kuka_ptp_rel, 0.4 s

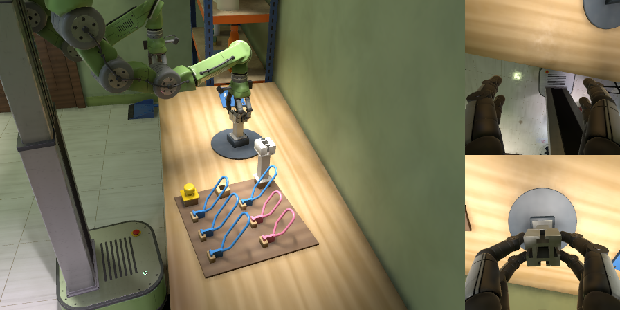R joints -15 24 31 48 135 127 53, 593 -56 939, 0 0 -100, -12 99 0, 48, tips 18 -31 146, 18 33 146, -18 33 146, -18 -31 146. L joints -2 -63 95 85 108 162 -160, 341 188 1045, 0 0 -100, 0 -100 0, 126, tips 18 74 147, 18 -74 147, -18 -74 147, -18 74 147. Torso joints 801. Base. Camera 102 -1337 1737, 28 76 -59, 94 -33 1

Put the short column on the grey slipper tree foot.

R: PTP_REL {A1 -0.02, A2 -0.68, A3 2.48, A4 0.16, A5 -2.08, A6 3.23, A7 -2.04}
R: GRIP(53.5)
R: SET_thumb({thumb_x 0.0, thumb_y -11.8, thumb_z 1.7})
R: SET_index({index_x 0.0, index_y 16.2, index_z 3.4})
R: SET_middle({middle_x 0.0, middle_y 16.2, middle_z 3.4})
R: SET_ring({ring_x 0.0, ring_y -15.7, ring_z 3.4})
L: PTP_REL {A1 0.01, A2 -0.09, A3 -0.03, A4 0.14, A5 0.01, A6 -0.01, A7 0.00}
